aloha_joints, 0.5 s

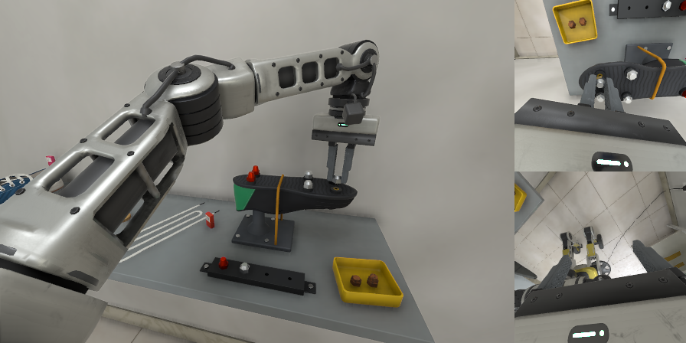R joints -1 142 37 91 -32 110 -149, 302 -268 343, 0 0 -100, 0 -100 0, 110. L joints 120 20 -109 54 -62 100 40, 548 167 187, 0 0 -100, -13 99 0, 16. Torso joints 242. Base. Head 36 21. Camera 115 55 355, 75 55 -36, 59 -81 0
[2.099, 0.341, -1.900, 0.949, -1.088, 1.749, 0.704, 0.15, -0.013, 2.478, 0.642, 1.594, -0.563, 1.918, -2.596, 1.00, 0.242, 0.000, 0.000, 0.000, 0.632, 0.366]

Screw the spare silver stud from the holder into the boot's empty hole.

[2.081, 0.361, -1.904, 0.993, -1.098, 1.716, 0.721, 0.00, -0.013, 2.479, 0.643, 1.593, -0.563, 1.918, -2.596, 1.00, 0.243, 0.000, 0.000, 0.000, 0.632, 0.366]
